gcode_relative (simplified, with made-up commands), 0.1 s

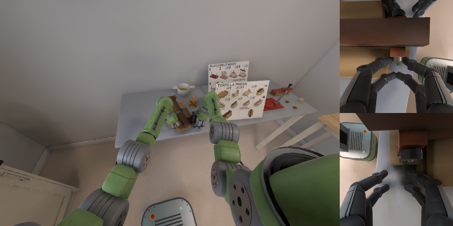R 583 -323 21, -3 31 -95, 99 11 0, 35, tips 19 -25 146, 18 25 146, -18 25 147, -18 -24 147. L 587 -164 68, 10 -30 -95, -99 -12 -6, 18, tips 18 19 147, 18 -15 146, -18 -6 143, -18 6 143. Base. Camera 110 -19 730, 66 -15 -74, -22 -98 0

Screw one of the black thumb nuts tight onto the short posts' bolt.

T1 G91 G1 X0.0 Y0.0 Z0.0 A0.0 B0.0 C0.0 S34.4
T2 G91 G1 X0.0 Y0.0 Z0.0 A0.0 B0.0 C0.0 S3.6
T2 M100 (index) 0.0 -1.0 0.0
T2 M100 (middle) 0.0 -1.0 0.2
T2 M100 (ring) 0.0 1.2 0.3
